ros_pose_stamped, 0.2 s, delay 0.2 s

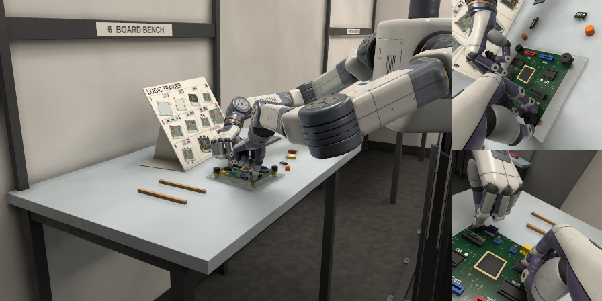R 522 -168 34, -7 37 -93, 54 80 28, 0, tips 21 44 80, 17 50 125, 6 43 75, -10 40 66, -22 39 60. L 461 -59 39, 0 0 -100, -36 93 1, 3, tips 7 -33 125, 25 -56 125, 7 -44 74, -10 -41 66, -22 -39 59. Base. Camera 573 1092 433, -3 -96 -27, -100 3 0
right_pose: {position: {x: 0.5224, y: -0.1680, z: 0.0341}, orientation: {x: -0.269, y: -0.944, z: -0.170, w: 0.084}}
right_gripper: {position: 0.0000}
right_thumb: {thumb_x: 0.0208, thumb_y: 0.0443, thumb_z: 0.0801}
right_index: {index_x: 0.0169, index_y: 0.0497, index_z: 0.1251}
right_middle: {middle_x: 0.0058, middle_y: 0.0432, middle_z: 0.0745}
right_ring: {ring_x: -0.0100, ring_y: 0.0399, ring_z: 0.0659}
right_little: {little_x: -0.0224, little_y: 0.0389, little_z: 0.0598}
left_pose: {position: {x: 0.4606, y: -0.0592, z: 0.0392}, orientation: {x: 0.183, y: -0.983, z: -0.003, w: 0.001}}
left_gripper: {position: 0.0026}
left_thumb: {thumb_x: 0.0072, thumb_y: -0.0329, thumb_z: 0.1249}
left_index: {index_x: 0.0248, index_y: -0.0564, index_z: 0.1255}
left_middle: {middle_x: 0.0068, middle_y: -0.0445, middle_z: 0.0743}
left_ring: {ring_x: -0.0101, ring_y: -0.0415, ring_z: 0.0661}
left_little: {little_x: -0.0218, little_y: -0.0393, little_z: 0.0593}
base: {forward: 0.0000, left: 0.0000, turn_left: 0.000}

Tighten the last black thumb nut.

right_pose: {position: {x: 0.5231, y: -0.1688, z: 0.0190}, orientation: {x: -0.269, y: -0.945, z: -0.163, w: 0.087}}
right_thumb: {thumb_x: 0.0216, thumb_y: 0.0442, thumb_z: 0.0807}
right_index: {index_x: 0.0139, index_y: 0.0625, index_z: 0.1270}
right_middle: {middle_x: 0.0058, middle_y: 0.0432, middle_z: 0.0744}
right_ring: {ring_x: -0.0099, ring_y: 0.0402, ring_z: 0.0666}
right_little: {little_x: -0.0223, little_y: 0.0392, little_z: 0.0598}
left_pose: {position: {x: 0.4636, y: -0.0599, z: 0.0371}, orientation: {x: 0.182, y: -0.983, z: -0.003, w: 0.003}}
left_gripper: {position: 0.0027}
left_thumb: {thumb_x: -0.0001, thumb_y: -0.0329, thumb_z: 0.1248}
left_index: {index_x: 0.0305, index_y: -0.0580, index_z: 0.1256}
left_middle: {middle_x: 0.0067, middle_y: -0.0446, middle_z: 0.0743}
left_ring: {ring_x: -0.0102, ring_y: -0.0415, ring_z: 0.0663}
left_little: {little_x: -0.0216, little_y: -0.0393, little_z: 0.0593}
